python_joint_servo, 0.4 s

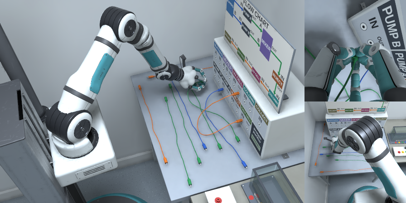R joints -34 51 105 49 -32 64, 673 294 63, 78 4 -62, 9 -100 4, 7, tips 0 -12 143, 11 -4 143, 6 9 142, -6 9 143, -11 -4 143. Torso joints 714. Camera 163 -771 1170, 16 68 -72, 94 -33 -10
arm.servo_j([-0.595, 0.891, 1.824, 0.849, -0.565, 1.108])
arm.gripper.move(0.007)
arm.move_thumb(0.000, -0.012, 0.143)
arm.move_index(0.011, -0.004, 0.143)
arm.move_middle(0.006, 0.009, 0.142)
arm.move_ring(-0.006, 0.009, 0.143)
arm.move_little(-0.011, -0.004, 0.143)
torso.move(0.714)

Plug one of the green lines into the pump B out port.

arm.servo_j([-0.624, 1.013, 1.784, 0.835, -0.848, 1.373])
arm.gripper.move(0.000)
arm.move_thumb(0.000, 0.003, 0.133)
arm.move_index(-0.008, 0.002, 0.128)
arm.move_middle(-0.008, -0.010, 0.123)
arm.move_ring(0.007, -0.009, 0.127)
arm.move_little(0.011, 0.004, 0.126)
